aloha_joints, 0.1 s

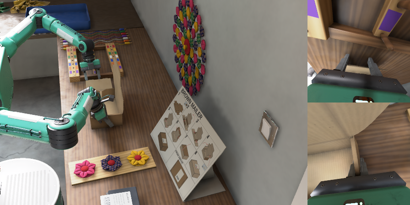R joints 100 38 -108 115 63 -71 84, 606 -136 821, 47 0 -88, 0 -100 0, 9. L joints 106 60 -113 111 106 -59 139, 558 246 830, 9 -38 -92, 99 9 6, 60. Torso joints 483. Base. Camera 478 -1476 1963, 20 77 -60, 97 -23 3
[1.844, 1.040, -1.968, 1.929, 1.855, -1.024, 2.422, 0.54, 1.751, 0.655, -1.887, 2.001, 1.107, -1.234, 1.464, 0.08, 0.483, 0.000, 0.000, 0.000]

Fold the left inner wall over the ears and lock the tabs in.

[1.785, 1.053, -1.909, 1.876, 2.011, -1.020, 2.246, 0.54, 1.742, 0.653, -1.893, 2.012, 1.064, -1.224, 1.489, 0.07, 0.482, 0.000, 0.000, 0.000]
